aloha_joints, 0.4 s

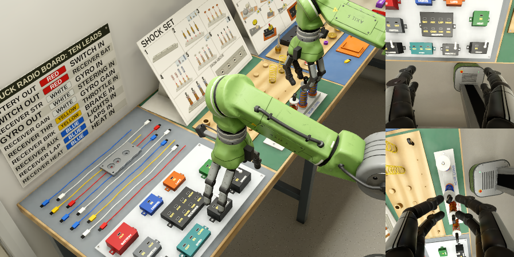R joints -9 -7 70 45 129 136 -34, 524 -129 129, 0 0 -100, -99 14 0, 21, tips 19 -18 146, 18 18 146, -18 19 146, -18 -19 146. L joints 16 -14 67 63 114 155 -172, 471 311 152, 0 0 -100, 0 -100 0, 126, tips 18 74 147, 18 -74 147, -18 -74 147, -18 74 147. Torso joints 811. Base. Camera 117 815 910, 49 -54 -69, -79 -61 -8
[0.284, -0.249, 1.168, 1.098, 1.991, 2.704, -3.006, 1.00, 0.018, 0.074, 0.147, 0.018, -0.074, 0.147, -0.018, -0.074, 0.147, -0.018, 0.074, 0.147, -0.153, -0.130, 1.215, 0.778, 2.257, 2.365, -0.589, 0.16, 0.019, -0.018, 0.146, 0.018, 0.018, 0.146, -0.018, 0.019, 0.146, -0.018, -0.019, 0.146, 0.811, 0.000, 0.000, 0.000]

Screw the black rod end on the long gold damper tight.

[0.283, -0.249, 1.167, 1.098, 1.991, 2.704, -3.006, 1.00, 0.018, 0.074, 0.147, 0.018, -0.074, 0.147, -0.018, -0.074, 0.147, -0.018, 0.074, 0.147, -0.146, -0.253, 1.402, 0.666, 2.310, 2.287, -1.508, 0.16, 0.019, -0.018, 0.146, 0.018, 0.019, 0.146, -0.018, 0.019, 0.146, -0.018, -0.019, 0.146, 0.811, 0.000, 0.000, 0.000]
